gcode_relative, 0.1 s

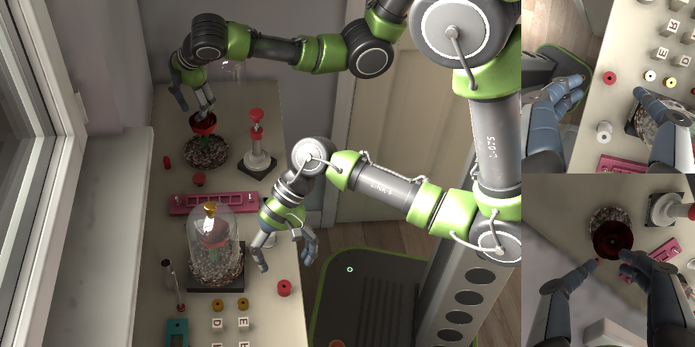R 584 -61 900, -2 2 -100, -94 35 2, 30, tips 0 -24 145, 12 23 147, -12 23 147. L 291 259 833, -15 27 -95, 88 48 0, 71, tips 0 45 145, 12 -44 147, -12 -44 147. Base. Camera 181 893 1795, 16 -65 -74, -97 -24 -1

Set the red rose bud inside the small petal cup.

T1 G91 G1 X12.8 Y10.8 Z-12.0 A0.4 B-0.1 C-0.2 S24.4
T1 M100 (thumb) 0.0 -1.7 -1.0
T1 M100 (index) 0.0 1.8 -1.0
T1 M100 (middle) 0.0 1.7 -1.0
T2 G91 G1 X0.0 Y0.0 Z0.0 A0.0 B0.0 C0.0 S71.6
